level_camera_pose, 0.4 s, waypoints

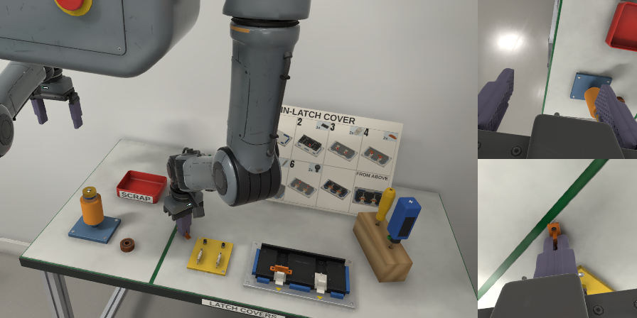R -89 791 807, 0 100 0, 75 0 66, 3. L -443 566 965, 6 100 -1, 98 -6 -19, 94. Base. Camera 1614, 4 56 83, 100 -8 0
R478698452500600500575500566003 L389641491506600499598494481094 B500500500

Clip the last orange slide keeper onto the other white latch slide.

R485685447500600500566500575000
